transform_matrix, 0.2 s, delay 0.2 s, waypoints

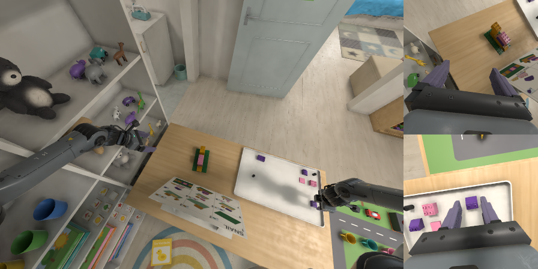R 92 -656 56, -18 -28 -94, -84 54 1, 45. L 613 173 234, 13 -54 -83, -96 -29 4, 94. Base. Camera 224 -17 890, 48 -13 -87, -26 -97 0
right matrix: -0.509 -0.841 -0.183 0.092 -0.795 0.540 -0.275 -0.656 0.330 0.005 -0.944 0.056; gripper: 0.045
left matrix: 0.261 -0.956 0.135 0.613 -0.787 -0.291 -0.544 0.173 0.559 0.036 -0.828 0.234; gripper: 0.094
base: 0.000 0.000 0.000

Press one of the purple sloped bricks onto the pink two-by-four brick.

right matrix: -0.513 -0.838 -0.184 0.092 -0.792 0.545 -0.275 -0.656 0.331 0.005 -0.944 0.026
left matrix: 0.261 -0.956 0.135 0.613 -0.787 -0.291 -0.544 0.173 0.559 0.036 -0.828 0.235
